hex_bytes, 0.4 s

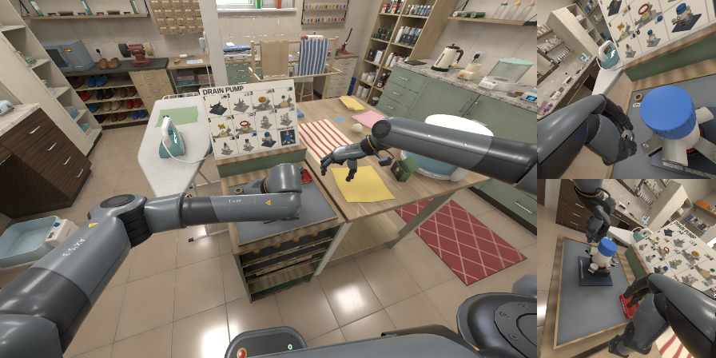R 247 455 470, -1 100 1, -89 -1 45, 70, tips 16 3 124, 27 90 125, 6 90 125, -13 40 67. L -32 508 382, 0 100 0, 81 0 -58, 16, tips 17 -31 123, 25 -63 124, 6 -64 124, -14 -42 57. Base. Head -6 46. Camera 620, 0 71 70, 100 0 0

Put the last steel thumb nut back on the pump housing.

8008008008008008004628008008008008008008008008008008008008D394F6628097F9543FAE800800800800800800800800800800800800800800800800800
